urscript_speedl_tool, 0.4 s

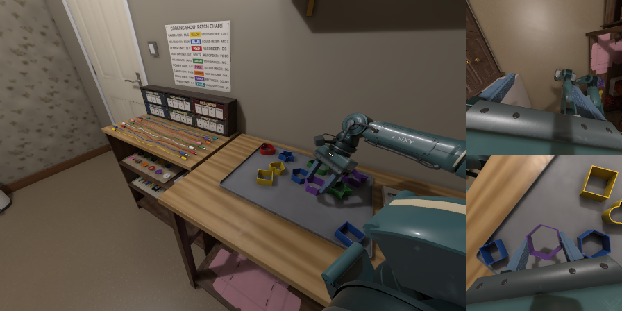R 274 385 425, -36 92 -11, -32 -1 95, 57. L -529 177 -62, 0 100 0, 85 0 53, 110. Base. Head -32 33. Camera 472, 0 55 84, 100 0 0

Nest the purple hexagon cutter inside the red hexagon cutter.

speedl(in_tool([-0.138, -0.176, -0.087, -0.08, 0.00, 0.18]), a=5) # right
rq_move(146) # right
speedl(in_tool([0.000, 0.000, 0.000, 0.00, 0.00, 0.00]), a=5) # left
rq_move(0) # left
set_base([0.000, 0.000, 0.000])
set_head([0.00, 0.00])
